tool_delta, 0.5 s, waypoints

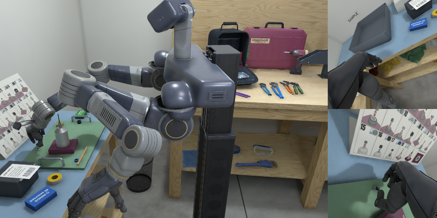R -574 659 1026, 0 100 2, -76 -1 64, 11, tips 17 28 107, 18 66 107, 6 43 75, -10 40 66, -21 39 59. L -160 517 504, 0 100 0, 100 0 9, 96, tips 15 12 123, 21 -106 124, 4 -106 125, -13 -107 122, -28 -104 102. Base. Camera 699, 0 42 91, 100 -1 0

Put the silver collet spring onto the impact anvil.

R498501534500500500501t500500500i500500500m500500500r500500500l500500500 L500500500 B500500500
